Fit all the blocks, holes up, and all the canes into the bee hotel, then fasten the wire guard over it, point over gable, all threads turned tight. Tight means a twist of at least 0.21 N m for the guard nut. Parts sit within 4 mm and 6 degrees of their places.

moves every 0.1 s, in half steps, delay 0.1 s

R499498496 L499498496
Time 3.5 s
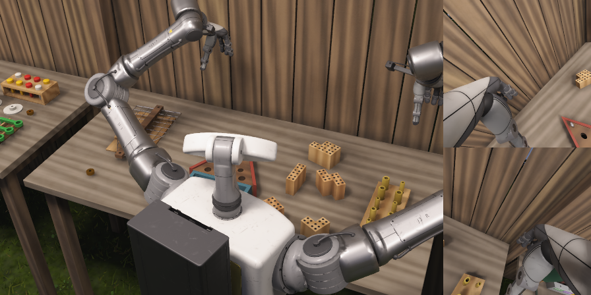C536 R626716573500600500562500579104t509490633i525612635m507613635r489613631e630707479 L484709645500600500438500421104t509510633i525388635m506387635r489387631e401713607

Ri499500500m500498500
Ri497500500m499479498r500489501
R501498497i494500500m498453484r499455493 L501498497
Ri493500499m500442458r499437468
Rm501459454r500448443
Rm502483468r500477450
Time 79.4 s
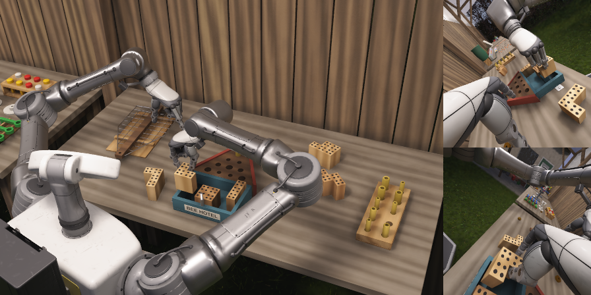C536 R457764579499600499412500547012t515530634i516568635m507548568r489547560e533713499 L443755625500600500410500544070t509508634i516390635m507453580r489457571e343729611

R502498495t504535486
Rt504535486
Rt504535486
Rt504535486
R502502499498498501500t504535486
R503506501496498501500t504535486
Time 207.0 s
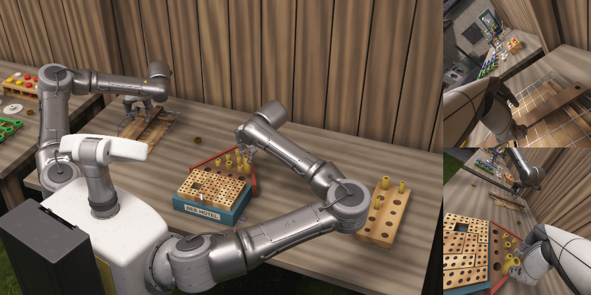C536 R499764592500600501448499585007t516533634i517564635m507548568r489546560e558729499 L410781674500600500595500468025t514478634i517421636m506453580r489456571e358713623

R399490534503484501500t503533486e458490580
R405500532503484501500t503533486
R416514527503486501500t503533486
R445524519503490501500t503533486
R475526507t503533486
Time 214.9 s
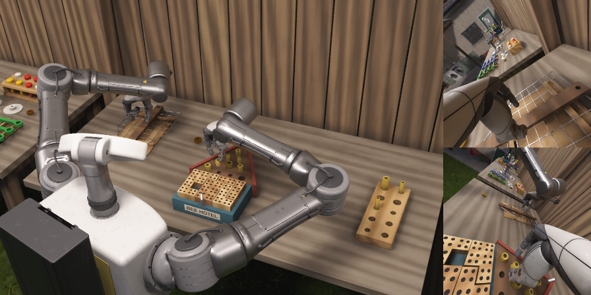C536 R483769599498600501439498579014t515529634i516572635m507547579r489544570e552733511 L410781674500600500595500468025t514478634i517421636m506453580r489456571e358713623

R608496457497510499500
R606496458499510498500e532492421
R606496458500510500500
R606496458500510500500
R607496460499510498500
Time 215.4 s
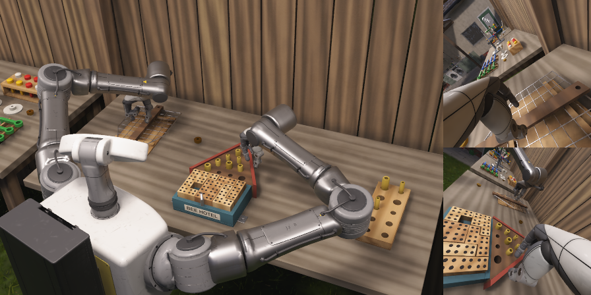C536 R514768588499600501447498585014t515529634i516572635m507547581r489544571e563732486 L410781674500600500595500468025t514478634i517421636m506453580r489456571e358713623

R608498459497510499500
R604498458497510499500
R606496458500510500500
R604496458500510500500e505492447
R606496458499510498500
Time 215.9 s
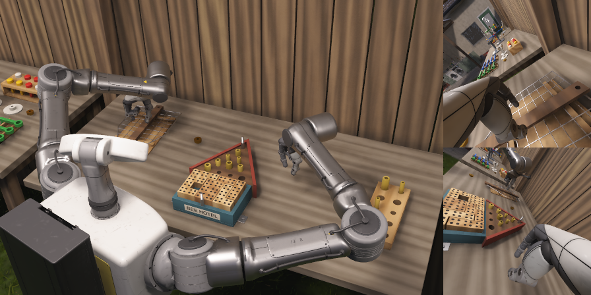C536 R539767578499600501454498589014t515529634i516572635m507547581r489544571e566732472 L410781674500600500595500468025t514478634i517421636m506453580r489456571e358713623

R607496460499510498500
R607498460497510499500
R605496460499510498500
R604496458499510498500
R604496458499510498500
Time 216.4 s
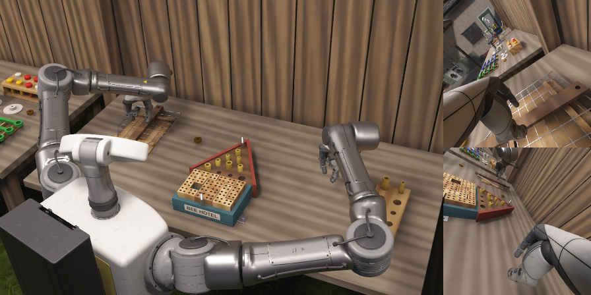C536 R570767567499600501463499593014t515529634i516572635m507547581r489544571e566731459 L410781674500600500595500468025t514478634i517421636m506453580r489456571e358713623

R604498458499510498500e500494494
R604502458499512498500
R599510462499510498500
R588522467499510498500
R555532477
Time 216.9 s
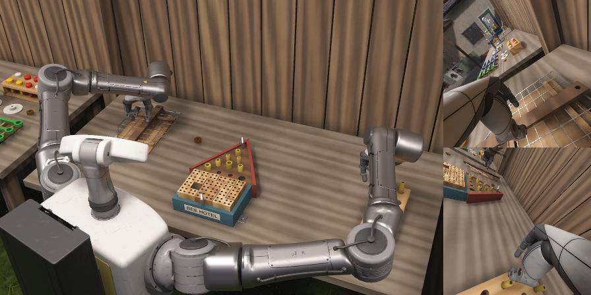C536 R596769557499600500471499596014t515529634i516572635m507547581r489544571e566732457 L410780674500600500595500468025t514478634i517421636m506453580r489456571e358713623

R525532488
R505518496
R499506498
hold
hold
hold
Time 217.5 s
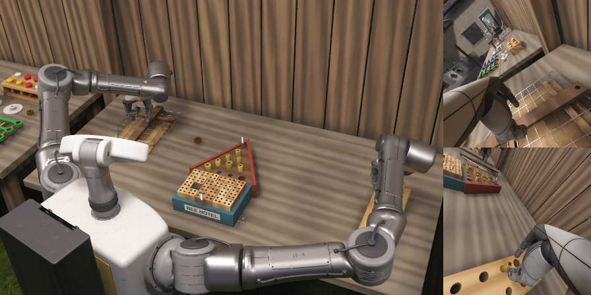C536 R600774556500600500472500596014t515529634i516572635m507547581r489544571e566734457 L410780674500600500595500468025t514478634i517421636m506453580r489456571e358713623

hold
R496498501
hold
R496498500
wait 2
R499514498t500502500i500499500e502502506 Le508494503
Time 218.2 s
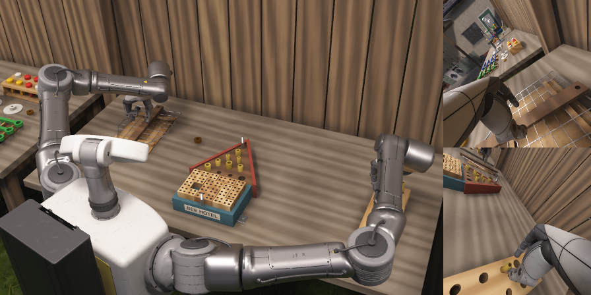C536 R600774556500600500472500596014t515529634i516572635m507547581r489544571e566734457 L410781674500600500595500468025t514478634i517421636m506453580r489456571e358713623

R499532496501502502500t501505500i500496500
R499536496
R499530496t501505500i500495500
R498514501t501504500i501495500
Rt501504500i501495500
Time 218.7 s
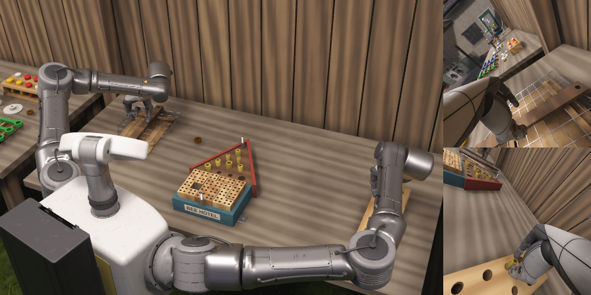C536 R600781556499600500473500596006t516535634i517567635m507547581r489544571e567736456 L410781674500600500595500468025t514478634i517421636m506453580r489456571e358712623

Rt501504500i501495500
Rt500505498i500494498m500500499
Rt502518493i503482492m500500497r500500498
Rt503530487i505471486m500500496r500500497
Rt504533484i506469484r500500497
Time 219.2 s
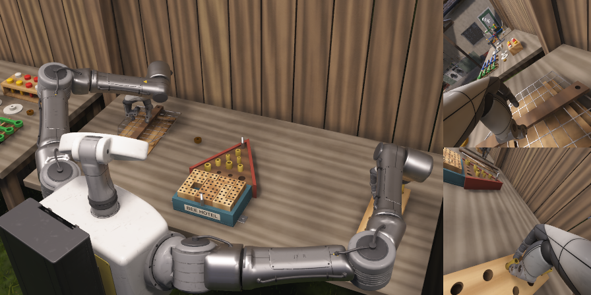C536 R600781556499600500473500596001t516537634i517563635m507547580r489544571e567736456 L410780674500600500595500468025t514478634i517421636m506453580r489456571e358712623

Rt504533485m500500497r500500497
R499494496t503532485m500500497r500500497
R499474498t504532485m500500497r500500497
R496450500t504532485m500500497r500501497
R479426506500498500500t504532485m500500497r500501497
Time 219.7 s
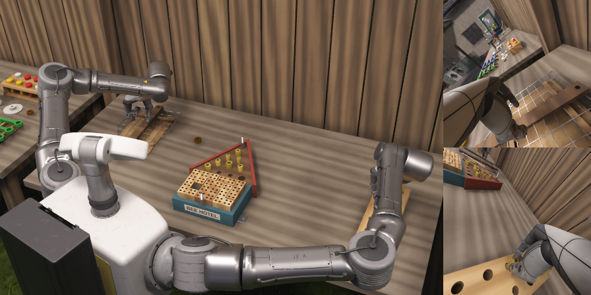C536 R600780556499600500473499596000t517539634i518562635m507547574r489544565e567736456 L410781674500600500595500468025t514478634i517421636m506453580r489456571e358712623

R456416513500496500500t504532485m500500497r500501497
R428430525500494500500t504532485m500500497r500501497e498468511
R408456533500492500500t504532485m500500497r500501498
R394478536500492500500t504532485m500501497r500501499
R392490537500492500500t504532485r500501499
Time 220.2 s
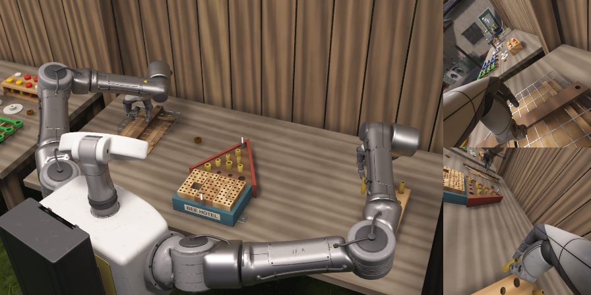C536 R587763561500600500469500595000t517539634i518562635m507548570r489545561e566728457 L410780674500600500595500468025t514478634i517421636m506453580r489456571e358712623

R390494537501492502500t504532485
R390496537501492502500t504532485e500498528
R390498537501490502500t504532485e499500532
R390496537501490502500t504532485e499502543
R390498537501492502500t504532485e498500546
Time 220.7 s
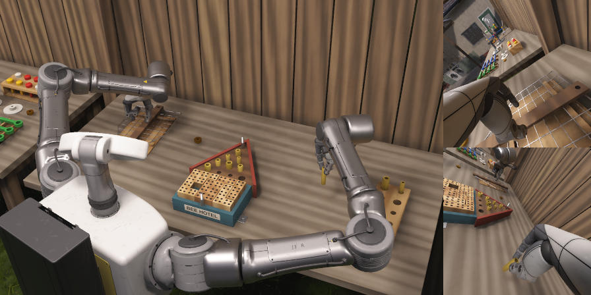C536 R558762571500600500462500593000t517539634i518562635m507549568r489546560e566727462 L410781674500600500595500468025t514478634i517421636m506453580r489456571e358712623

R392496537503492501500t504532485
R392496537503492501500t504532485
R391496535501492502500t504532485
R390496537500492500500t504532485
R390496537500490500500t504532485
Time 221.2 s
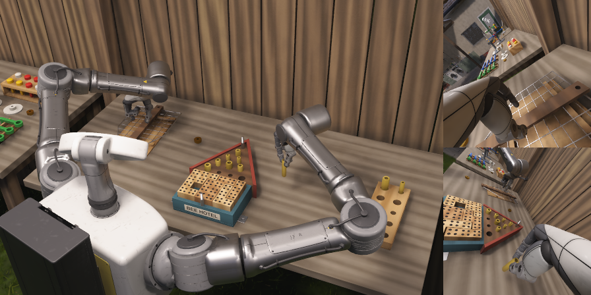C536 R530761581499600501456499590000t517539634i518562635m507549568r489546560e565727475 L410781674500600500595500468025t514478634i517421636m506453580r489456571e358712623

R390496537503492501500t504532485
R391498535503492501500t504532485e479500574
R391498535503492501500t504532485e472494579
R394500536501492502500t504532485
R399512534501492502500t504532485
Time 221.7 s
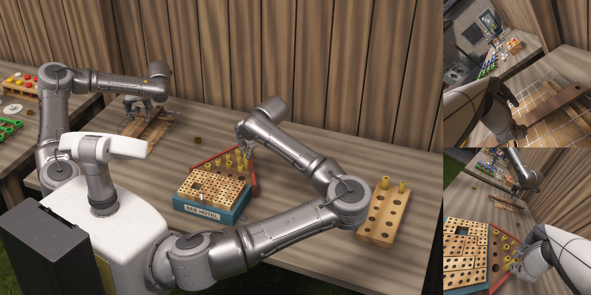C536 R501761591499600501449499586000t517539634i518562635m507549568r489546560e560726495 L410781674500600500595500468025t514478634i517421636m506453580r489456571e358712623

R411522530503492501500t504532485
R441532518t504532485
R471530507t504532485
R491520499t504532485
Rt504532485
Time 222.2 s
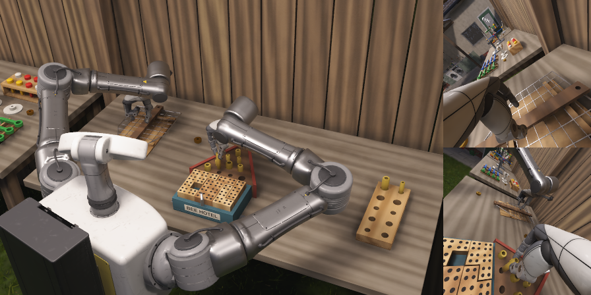C536 R482767598499600501445499583000t517539634i518562635m507549568r489546560e553730509 L410781674500600500595500468025t514478634i517421636m506453580r489456571e358712623

Rt504532485
Rt504532485
Rt504532485
Rt504532485
R502498495t504532485
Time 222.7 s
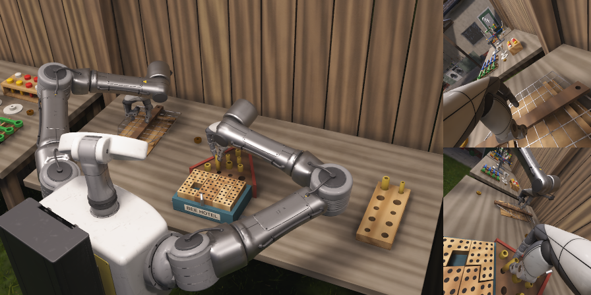C536 R482768598499600501445498583000t517539634i518562635m507549568r489546560e553731509 L410781674500600500595500468025t514478634i517421636m506453580r489456571e358712623

R504498494t504532485
R502498495500498500500t504532485
R501498497t504532485
Rt504532485
Rt504532485
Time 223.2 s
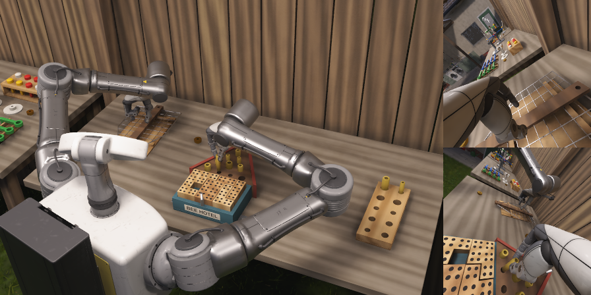C536 R483768598499600501444498583000t517539634i518562635m507549568r489546560e553731509 L410781674500600500595500468025t514478634i517421636m506453580r489456571e358712623

R501502497t504532485
R502508499498500501500t504532485
R501514502t504532485
R500516500t504532485
R499514498t504532485
Rt504532485
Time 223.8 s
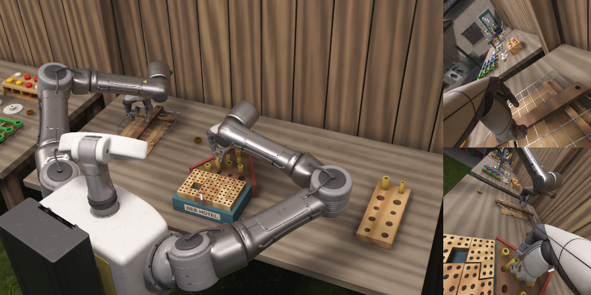C536 R483771598498600500444499583000t517539634i518562635m507549568r489546560e553732509 L410781674500600500595500468025t514478634i517421636m506453580r489456571e358712623

Rt504532485
R500498496t504532485
Rt504532485
R500512496t504532485
R499534498t504532485
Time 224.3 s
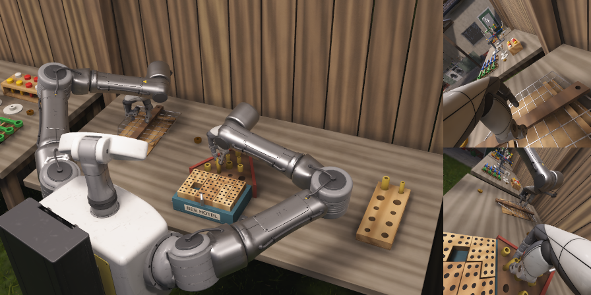C536 R483772598498600500444499583000t517539634i518562635m507549568r489546560e553733509 L410781674500600500595500468025t514478634i517421636m506453580r489456571e358712623

R499546498t502517494i503484494
R501540497t500501500i500499500
R501526497t500499500i499500500
Ri499500500
Rt500500499i500500499
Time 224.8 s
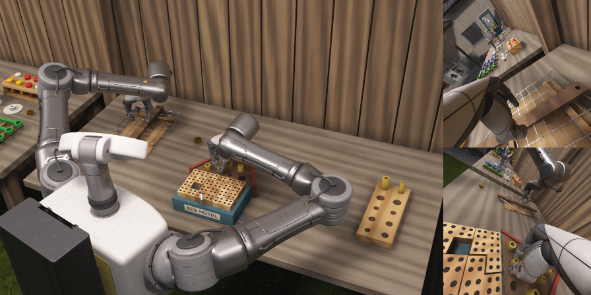C536 R483781598498600500444499583003t516537634i518564635m507549568r489546560e554739509 L410781674500600500595500468025t514478634i517421636m506453580r489456571e358712623

Rt500500499i500501499
R500486496t500498499i500502499
R500462496t499493500i499507500m500499503r500499503
R511444496500504500500t499493501i499508501m500500505r500499505e502462495
R529440493500508500500i499505501m500499508r500499507e507458485
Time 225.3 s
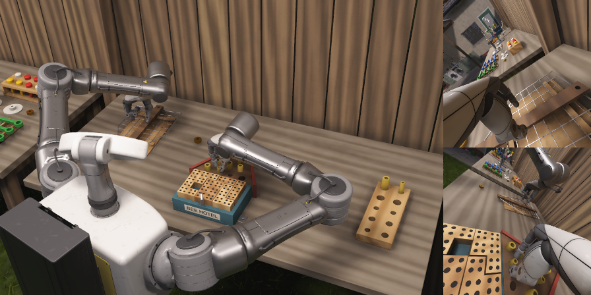C536 R483778598498600500444499583008t516534633i517567634m507548568r489546560e554737509 L410781674500600500595500468025t514478634i517421636m506453580r489456571e358712623

R559454486500512500500r500499506
R590474479500518500500m500501504r500499505
R609492476500524500500m500500502r500499504
R617500475500526500500m500500502
R615502476500524500500m500500502
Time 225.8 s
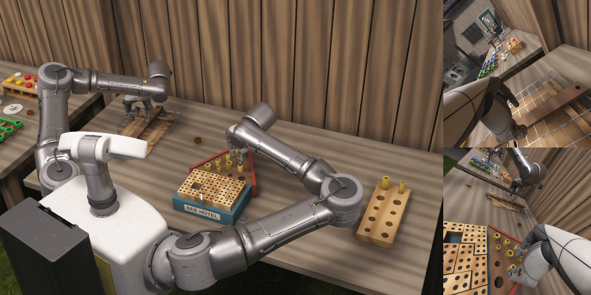C536 R500769595498600501456499590015t515529634i517573636m507548577r489544570e559731498 L410781674500600500595500468025t514478634i517421636m506453580r489456571e358712623

R615500476499524498500m500500502
R615500476499524498500e516494440
R615500476499526498500m499500502
R613500476499526498500
R615500476499526498500m500500501
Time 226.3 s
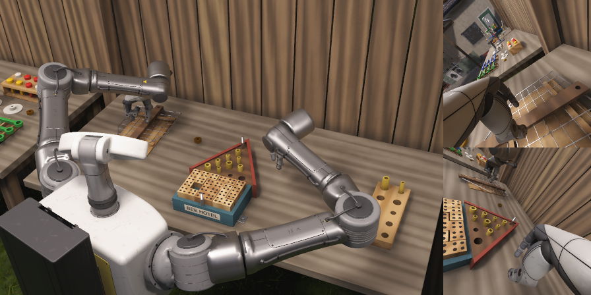C536 R533770589499600501479499598015t515529634i517572636m507547580r489544571e565730478 L410781674500600500595500468025t514478634i517421636m506453580r489456571e358712623

R615500476499524498500
R613500476499524498500
R613502476499524498500e503498473
R615500476501526497500e502494476
R613500476501526497500
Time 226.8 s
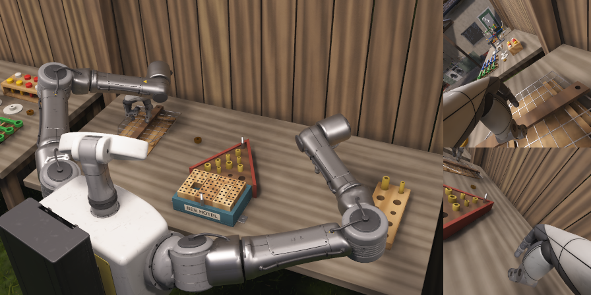C536 R560770584499600500499500600015t515529634i517572636m507547580r489544571e566730470 L410781674500600500595500468025t514478634i517421636m506453580r489456571e358712623

R615498476499526498500
R613500476499524498500
R613500476499524498500
R613500476499524498500
R614500478499526498500
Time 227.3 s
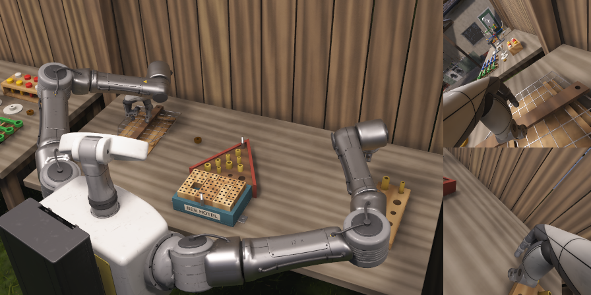C536 R591771578499600500521500598015t515529634i517572636m507547580r489544571e566730467 L410781674500600500595500468025t514478634i517421636m506453580r489456571e358712623

R610502480501526497500e499500530
R605504479501524497500
R587508482499520498500
R558516489499514498500
R528514494
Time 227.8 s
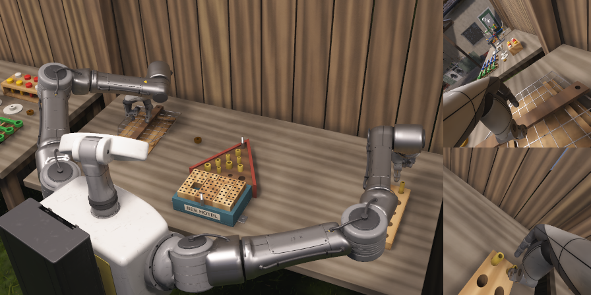C536 R619772573499600500542501591015t515529634i517572636m507547580r489544571e566731473 L410780674500600500595500468025t514478634i517421636m506453580r489456571e358713623

R507508497
hold
hold
hold
hold
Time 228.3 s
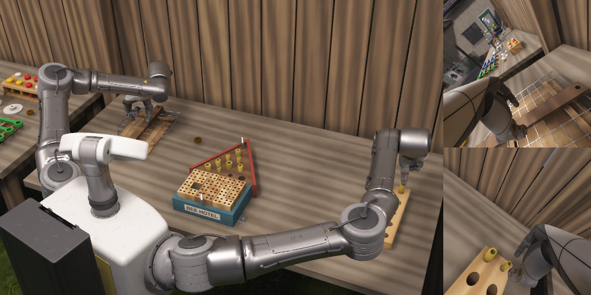C536 R623774572500600500544500590015t515529634i517572636m507547580r489544571e565732474 L410780674500600500595500468025t514478634i517421636m506453580r489456571e358712623

hold
R496496501
R494496502
R496498500
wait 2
R497514499t500501500i500499500
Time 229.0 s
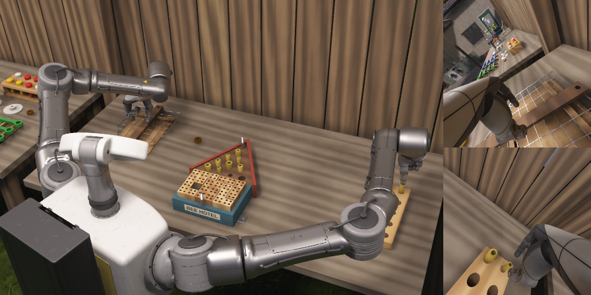C536 R622774572500600500544500590015t515529634i517572636m507547580r489544571e565732474 L410781674500600500595500468025t514478634i517421636m506453580r489456571e358713623

R497530499t501505500i500495500
R499536498
R499530498t501504500i500495500
R499516498t500504500i500495500
Ri500495500
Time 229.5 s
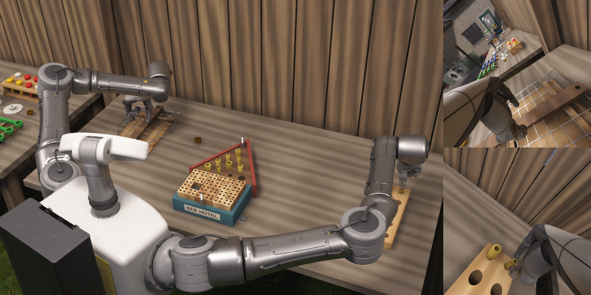C536 R622781572500600500544500590007t516534634i517567636m507547580r489544571e566736474 L410781674500600500595500468025t514478634i517421636m506453580r489456571e358713623

Rt501504500i501494500
Rt501504500i501494500
Rt500506498i501493497
Rt502519493i504481491m500500497r500500498
Rt504531486i506470484r500500497
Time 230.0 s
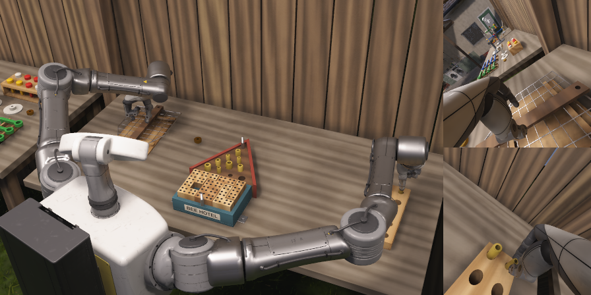C536 R622781572500600500544500590003t516536635i517562636m507547580r489544571e566736474 L410780674500600500595500468025t514478634i517421636m506453580r489456571e358713623

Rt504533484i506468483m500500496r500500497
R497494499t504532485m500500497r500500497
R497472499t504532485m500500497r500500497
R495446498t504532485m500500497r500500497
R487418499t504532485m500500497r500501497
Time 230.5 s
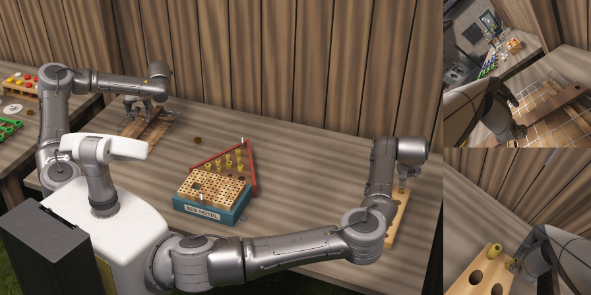C536 R622778573500600500544500590000t518544632i518554633m507548575r489544566e566734474 L410781674500600500595500468025t514478634i517421636m506453580r489456571e358713623

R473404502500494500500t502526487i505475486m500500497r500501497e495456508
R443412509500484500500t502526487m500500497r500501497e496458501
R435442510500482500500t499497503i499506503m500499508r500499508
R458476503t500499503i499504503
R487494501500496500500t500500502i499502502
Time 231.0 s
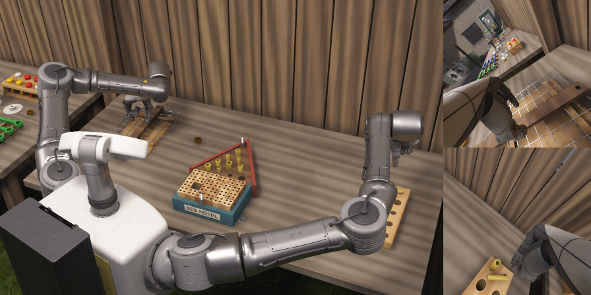C536 R612760574501600500536500593000t517543633i518557634m507546576r489544567e565726472 L410781674500600500595500468025t514478634i517421636m506453580r489456571e358712623

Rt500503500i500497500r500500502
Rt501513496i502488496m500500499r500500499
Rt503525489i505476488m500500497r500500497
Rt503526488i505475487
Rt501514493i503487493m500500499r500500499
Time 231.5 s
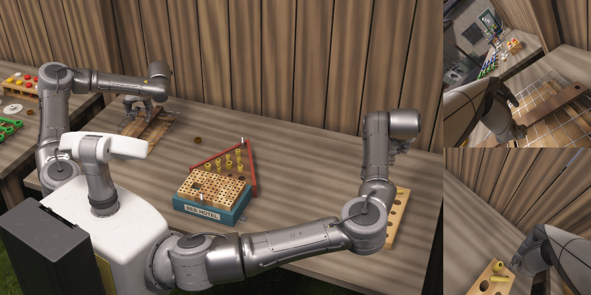C536 R612760574500600500535500594000t518545634i518556635m507547579r489544570e565726472 L410781674500600500595500468025t514478634i517421636m506453580r489456571e358712623

R499496498t499493499i500507499m500500502r500500502
Rt497482500i498517501m500500503r500500503
Rt497482501i498517502
Rt498488501i498512501
Ri499504500
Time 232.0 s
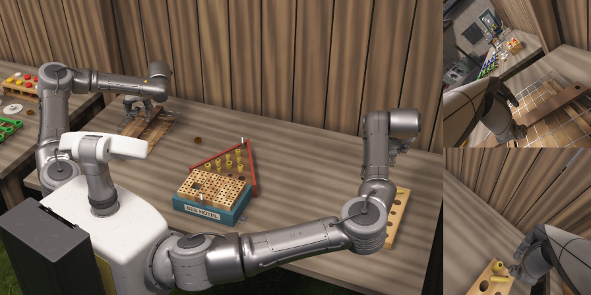C536 R612759574500600500535500594011t516532634i517570636m507547580r489544571e565726472 L410781674500600500595500468025t514478634i517421636m506453580r489456571e358712623

hold
hold
Rt500501500
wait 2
R498502501t500497500i500504500
R497516508500494500500
R495534515500490500500
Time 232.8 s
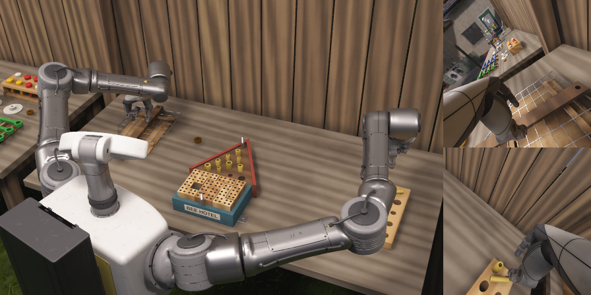C536 R612760575500600500535500594018t515527634i516576636m507547580r489544571e565726473 L410780674500600500595500468025t514478634i517421636m506453580r489456571e358712623

R496554517500486500500
R496562512500484500500
R498550505i500499500
R498530501
R497510499
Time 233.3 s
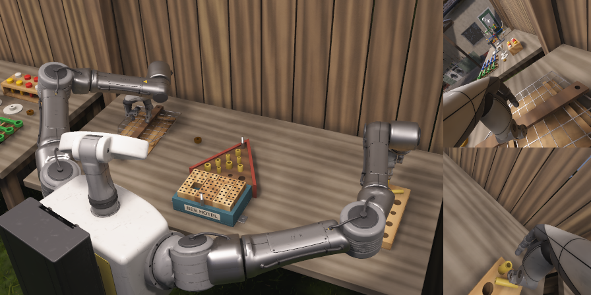C536 R611773578500600500525500597021t514526634i516577636m507547580r489544571e565732476 L410781674500600500595500468025t514478634i517421636m506453580r489456571e358712623

hold
Ri500499500
hold
R499504498t500501501i500497500
R497518499t501504501i500494500
R497532499503498501500
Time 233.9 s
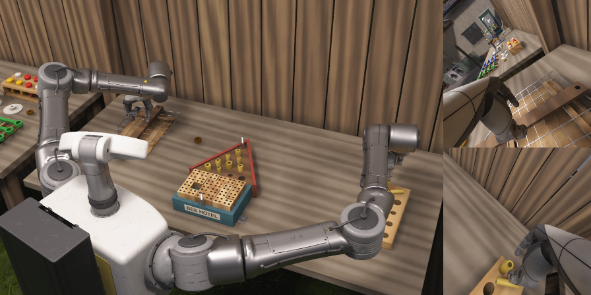C536 R611774578500600500525500597020t514526634i517576636m507547580r489544571e565733476 L410781674500600500595500468025t514478634i517421636m506453580r489456571e358712623

R499534498t501506500i500494500
R499526498500500500500t501506500i500494500
R497512499t501506500i500494500
R497502499t501506500i500493500
Rt501510497i502489497m500500499r500500499
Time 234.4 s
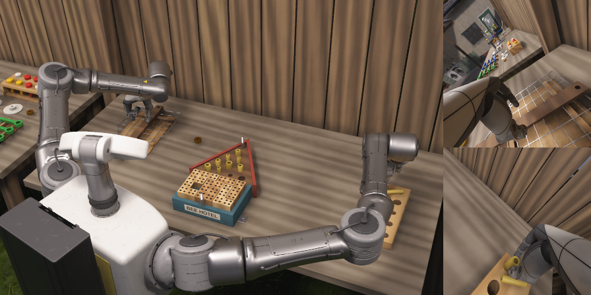C536 R611781578500600500524500597009t516533635i516568636m507547580r489544571e566737475 L410781674500600500595500468025t514478634i517421636m506453580r489456571e358712623

Rt502523491i504477490m500500497r500500497
Rt504534484i507467483m500500496
Rt504535484i507467483r500500497
Rt504535485i507467484m500500497r500500497
Rt504535485m500500497r500500497
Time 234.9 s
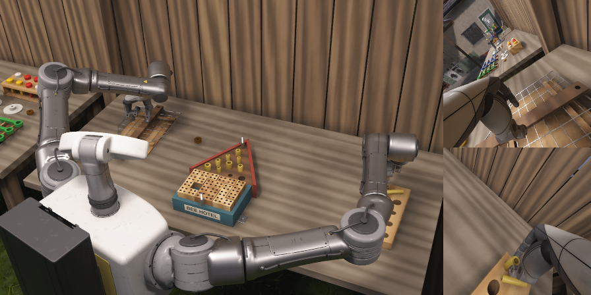C536 R611782578500600500524500597006t516534634i517565635m507547577r489544568e566737475 L410781674500600500595500468025t514478634i517421636m506453580r489456571e358712623

Rt504535485m500500497r500500497
Rt504535485m500500497r500501497
R497480499t504535485m500500497r500501497
R497456499t504535485m500500497r500501497e498476511
R485432499502496499500t504535485m500500497 Le508504503
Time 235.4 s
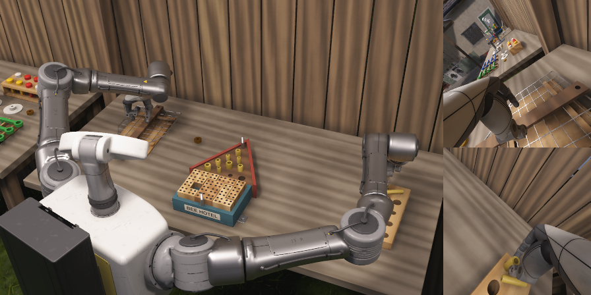C536 R611781578500600500524500597006t516534634i517565635m507547572r489545563e566737475 L410781674500600500595500468025t514478634i517421636m506453580r489456571e358712623

R466418500500492500500t504535485m500500497r500501498
R435428503500486500500t504535485m500501498e498470494
R409444509500480500500t504535485r500501499e498470490
R392472509500476500500t504535485m499501499
R386488509501476502500t504535485
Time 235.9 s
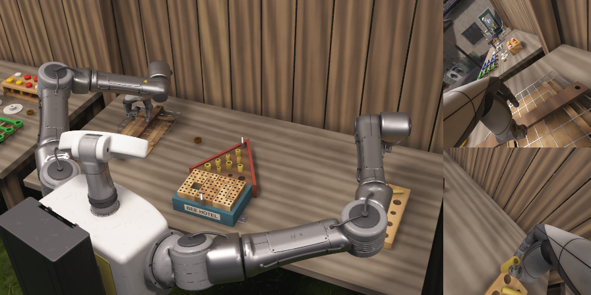C536 R599764580501600501515499599006t516534634i517565635m508548568r489546560e565728473 L410780674500600500595500468025t514478634i517421636m506453580r489456571e358712623

R384492510501474502500t504535485
R384496510501474502500t504535485
R384496510501476502500t504535485
R384498510501476502500t504535485e499498513
R384498510499474503500t504535485e498498522
